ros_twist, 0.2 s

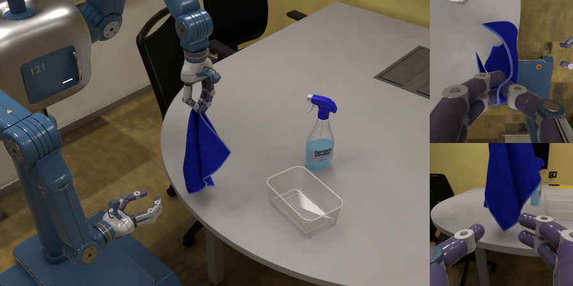R 464 57 125, -7 100 0, 100 7 0, 40, tips 0 -29 145, 12 28 147, -12 28 147. L 468 255 334, 1 -1 -100, -7 -100 0, 0, tips 0 5 146, 12 -4 147, -12 -5 146. Camera 1354 -531 1109, -58 55 -61, 71 71 -3

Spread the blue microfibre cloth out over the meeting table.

right_twist: {linear: {x: 0.000, y: 0.000, z: 0.000}, angular: {x: 0.00, y: 0.00, z: 0.00}}
right_gripper: {position: 0.040}
right_thumb: {thumb_x: 0.000, thumb_y: 0.000, thumb_z: 0.000}
right_index: {index_x: 0.000, index_y: 0.000, index_z: 0.000}
right_middle: {middle_x: 0.000, middle_y: 0.000, middle_z: 0.000}
left_twist: {linear: {x: 0.002, y: 0.000, z: 0.027}, angular: {x: 0.01, y: 0.00, z: -0.72}}
left_gripper: {position: 0.000}
left_thumb: {thumb_x: 0.000, thumb_y: 0.000, thumb_z: 0.000}
left_index: {index_x: 0.000, index_y: 0.000, index_z: 0.000}
left_middle: {middle_x: 0.000, middle_y: 0.000, middle_z: 0.000}
